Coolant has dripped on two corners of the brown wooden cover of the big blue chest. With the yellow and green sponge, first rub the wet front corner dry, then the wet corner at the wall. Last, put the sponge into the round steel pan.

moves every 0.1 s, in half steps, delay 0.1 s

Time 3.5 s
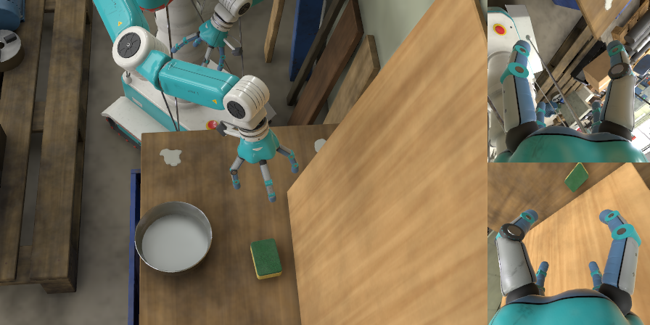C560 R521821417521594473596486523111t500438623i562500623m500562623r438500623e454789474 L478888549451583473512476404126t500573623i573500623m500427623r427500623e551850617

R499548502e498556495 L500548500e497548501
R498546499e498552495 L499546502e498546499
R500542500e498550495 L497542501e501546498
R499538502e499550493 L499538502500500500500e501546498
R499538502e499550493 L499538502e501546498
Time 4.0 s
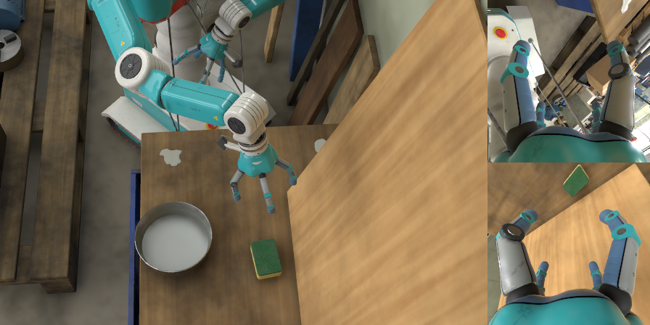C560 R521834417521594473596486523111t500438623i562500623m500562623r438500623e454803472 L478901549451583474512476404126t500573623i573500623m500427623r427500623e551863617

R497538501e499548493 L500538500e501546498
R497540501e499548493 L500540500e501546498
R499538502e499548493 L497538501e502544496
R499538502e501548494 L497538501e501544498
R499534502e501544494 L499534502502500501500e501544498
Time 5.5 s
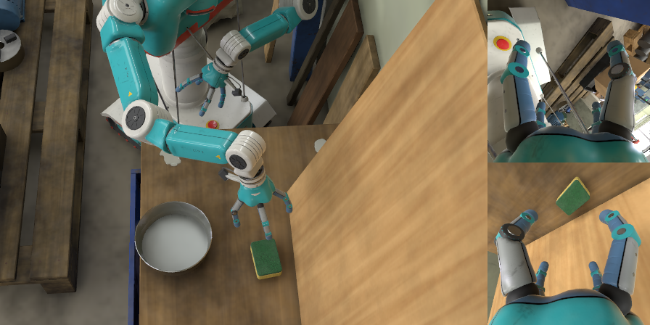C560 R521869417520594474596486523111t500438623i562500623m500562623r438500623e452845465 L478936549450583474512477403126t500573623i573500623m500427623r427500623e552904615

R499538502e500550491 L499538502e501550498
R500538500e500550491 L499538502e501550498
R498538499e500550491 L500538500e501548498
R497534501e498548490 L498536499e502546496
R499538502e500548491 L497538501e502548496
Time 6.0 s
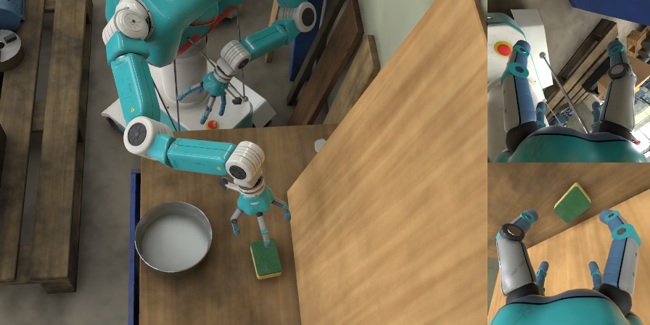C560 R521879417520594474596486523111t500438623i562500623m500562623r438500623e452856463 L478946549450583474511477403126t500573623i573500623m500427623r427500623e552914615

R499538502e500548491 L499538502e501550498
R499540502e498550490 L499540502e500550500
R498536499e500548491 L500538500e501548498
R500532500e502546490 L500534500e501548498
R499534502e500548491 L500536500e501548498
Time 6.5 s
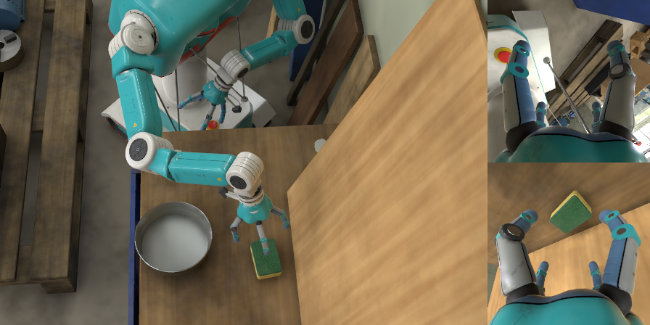C560 R521891417520594474596486523111t500438623i562500623m500562623r438500623e452872460 L478957549450583475511477403126t500573623i573500623m500427623r427500623e552930614

R499536502e498548490 L500538500e501548498
R497534501e500548491 L500536500e501548498
R499534502e500548491 L500536500e501548498
R499532502e500548489 L500536500e501550498
R497528501e500546489 L500530500498500499500e500550496
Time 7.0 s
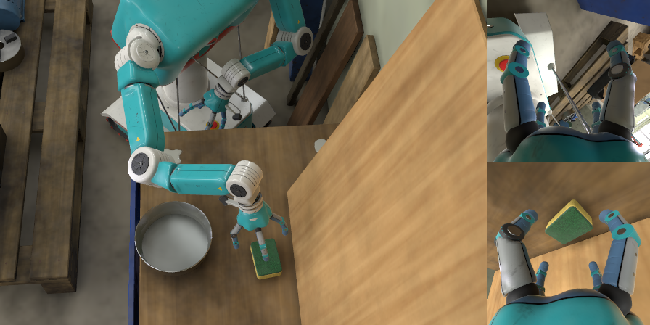C560 R521901417520594474596486523111t500438623i562500623m500562623r438500623e452882458 L478967549450583475511477403126t500573623i573500623m500427623r427500623e552940613

R497520501e502538490 L500522500e499546493
R500512500499500497500e501528492 L500516500e499532497
R499504502e499516497 L500510500e498516499
R497498501 L500502500e497506501
L500500500e499502502
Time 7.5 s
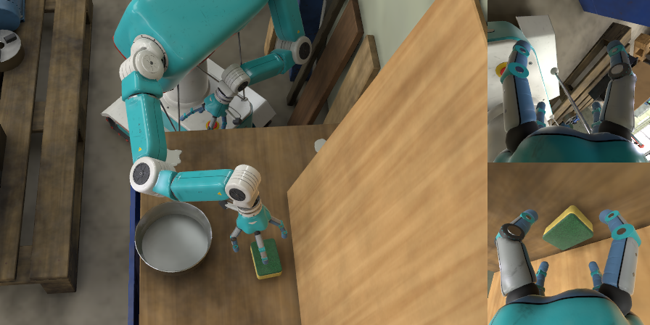C560 R520905417521594473596485523111t500438623i562500623m500562623r438500623e452891456 L478972549451583474511476404126t500573623i573500623m500427623r427500623e552950612

hold
hold
hold
R508506491509500508500
R516514479521500516500
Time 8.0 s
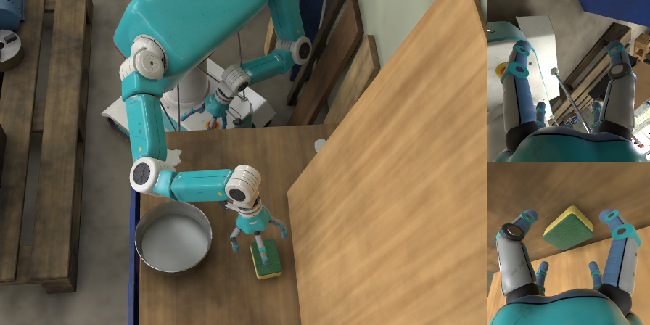C560 R521905416519595476596487523112t500438623i562500623m500562623r438500623e454890456 L478972549451583474511476403126t500573623i573500623m500427623r427500623e552950612

R519518476527500518500
R517520477525500518500
R514528482517500512500
R510538487508500506500
R504540491503500503500
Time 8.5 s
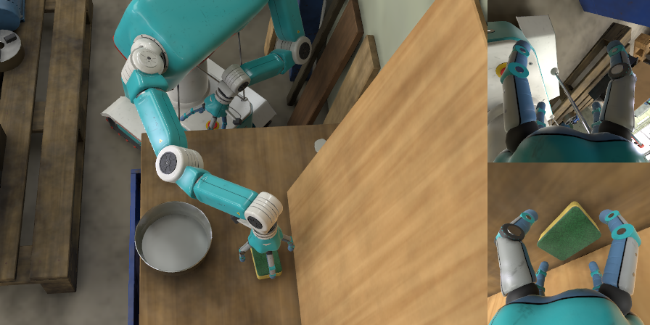C560 R525913411506600495598495521112t500438623i562500623m500562623r438500623e470882460 L478973549451583474511476403126t500573623i573500623m500427623r427500623e552950612

R503530497
R498516499
hold
R499498502
Rt500505500i496500500m500496500r504500500
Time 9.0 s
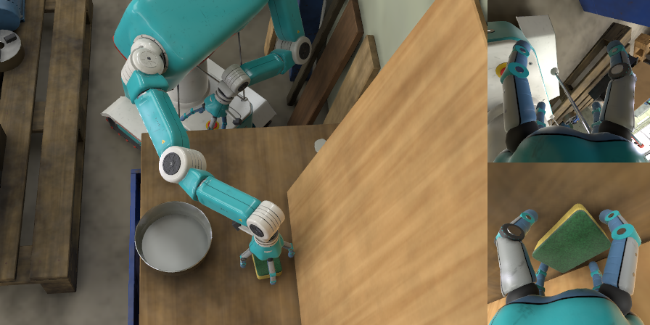C560 R525918410506600495598496521112t500438623i562500623m500562623r438500623e471884460 L478973549451583474511476403126t500573623i573500623m500427623r427500623e552950612

Rt500513500i488500500m500488500r512500500
Ri488500500m500488500r512500500
Rt500508500i488500500m500488500r512500500
Rt500504500i488500500m500488500r512500500
Rt500503500i488500500m500488500r512500500
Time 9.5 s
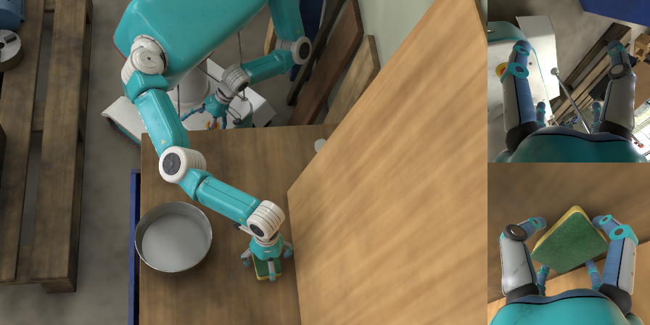C560 R525918411506600495598496521083t500451623i550500623m500547623r450500623e471884460 L478973549451583474511476403126t500573623i573500623m500427623r427500623e552950612

Rt500505500i488500500m500488500r512500500
Rt500507500i488500500m500490500r512500500
Rt500508500i501500500m500495500r499500500
Rt500511500m500496500
Rt500503500i493500499m500494499r507500499
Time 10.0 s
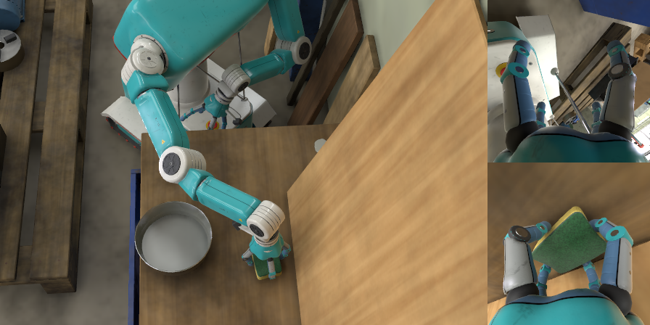C560 R525918411506600495598496521063t500459623i547500624m500535623r453500624e471884460 L478973549451583474511476403126t500573623i573500623m500427623r427500623e552950612

Rt500506498i481500497m500486496r519500497
Rt500512496i472500494m500478492r528500494
Rt500514496i474500494m500479493r526500494
Rt500513497i477500494m500482494r523500494
Rt500512497i480500495m500485495r520500495
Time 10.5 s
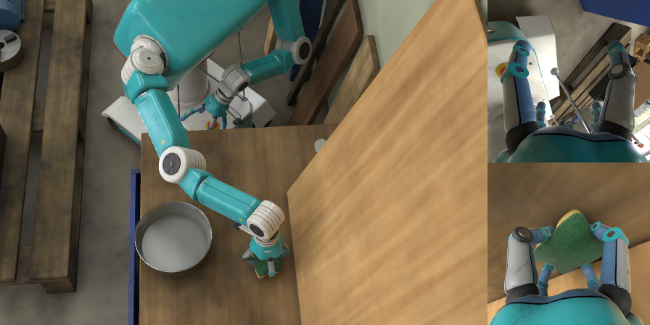C560 R525918411506600495598496521041t500467621i534500622m500522620r466500622e471884460 L478973549451583474511476403126t500573623i573500623m500427623r427500623e552950612

Rt500511498m500486496r519500495
Rt500508499i486500497m500490498r515500497
Rt500505500i490500498m500494499r511500498
Rt500503500i493500499m500496500r508500499
Rt500503500i494500499m500497500r507500499
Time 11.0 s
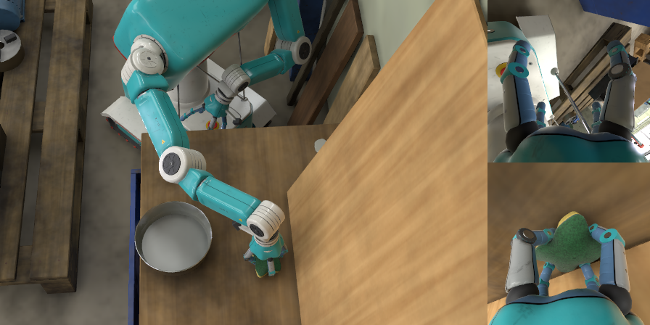C560 R525918411506600495598496521037t500470623i532500623m500520621r467500623e471884460 L478973549451583474511476403126t500573623i573500623m500427623r427500623e552950612

Rt500502500i495500499m500498500r506500499
R497494501i495500499m500498500r506500499
Rt500502499i494500499m500498499r506500498
Ri494500499m500497499
Rt500502500m500497499r507500499
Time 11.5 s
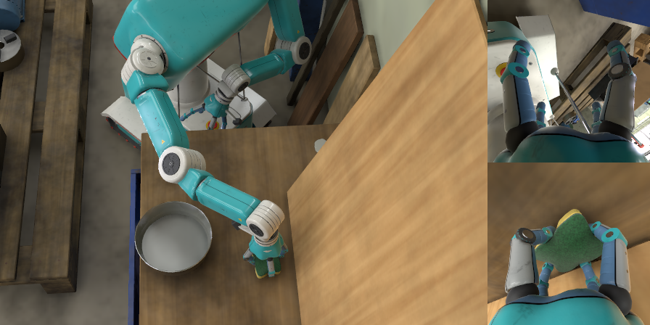C560 R525918411506600495598496521045t500467623i536500624m500525624r463500624e471884460 L478973549451583474511476403126t500573623i573500623m500427623r427500623e552950612

Ri493500499
R498482505i493500499r507500499
R492458514m500496499
R477450532i493500499
R463464556e431516478
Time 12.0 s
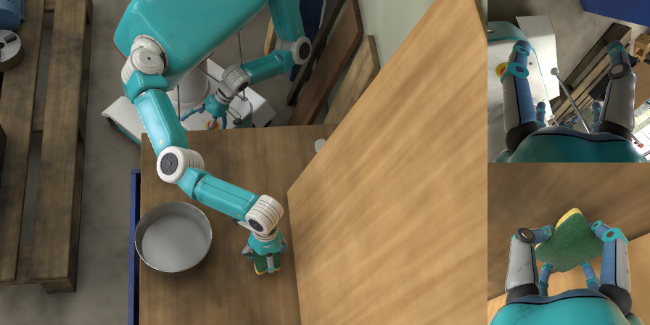C560 R523911414506600495598495521048t500465624i538500624m500527624r461500624e467884459 L478972549451583474511476403126t500573623i573500623m500427623r427500623e552950612

R452480575e406514476
R447490586e398502479
R446496588e399490486
R444500587503500499500e406472491
R443498586e405456498
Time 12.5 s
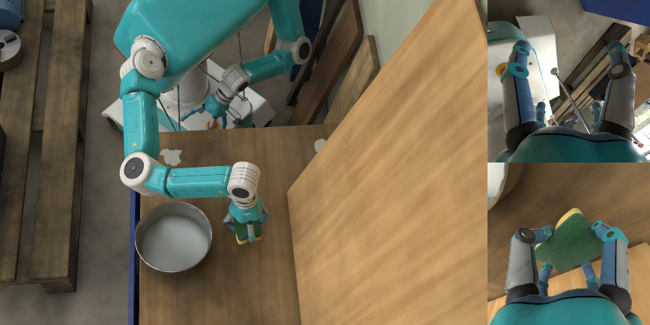C560 R511909433506600494598495521048t500465624i539500624m500527624r461500624e446884454 L479973549451583474511476403126t500573623i573500623m500427623r427500623e552950612

R439500585e411450505
R436500581e416454511
R431498577e420458517
R429500573
R426500570
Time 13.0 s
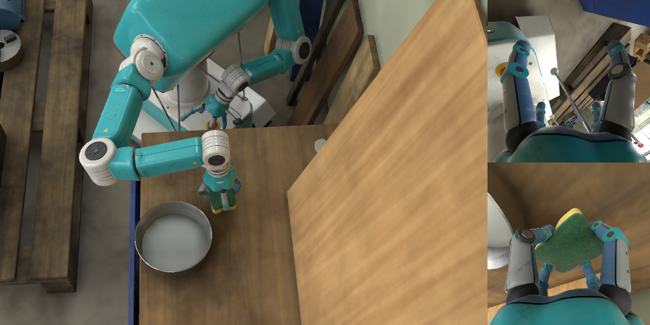C560 R494909455507600494598495521048t500465624i539500624m500527624r461500624e422872456 L478972549451583474511476403126t500573623i573500623m500427623r427500623e552950612

R425500567
R425498567502500501500
R439498554
R472498525
hold
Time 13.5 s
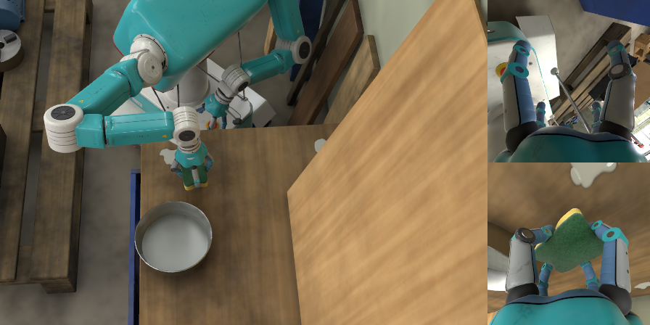C560 R476910471506600494598495521048t500465624i539500624m500527624r461500624e401852470 L478973549451583474511476403126t500573623i573500623m500427623r427500623e552950612

R500498500
hold
L500496500
R500498500 L500492500
Re501500498 L500488500498500499500e498492499
